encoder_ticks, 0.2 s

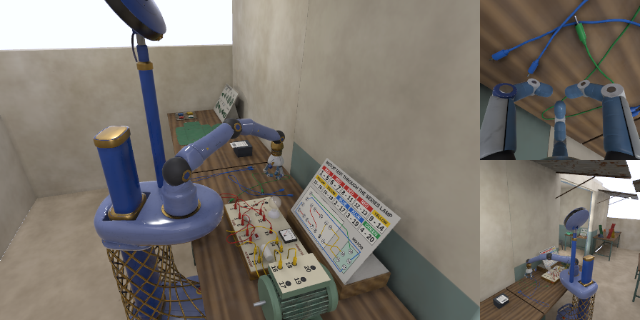R joints -58 72 -26 50 28 63 -90, 486 458 67, -1 0 -100, -57 82 0, 22, tips 0 -21 131, 15 9 131, -16 9 130. Torso joints 585. Base. Camera 338 -886 909, -4 88 -48, 100 4 1
1393,2868,1753,2618,2365,2766,1028,22,0,-21,131,15,9,131,-16,9,130,585,0,0,2048

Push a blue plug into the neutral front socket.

1445,2894,1755,2591,2364,2764,1019,28,0,-22,133,19,11,133,-19,11,133,585,0,0,2048
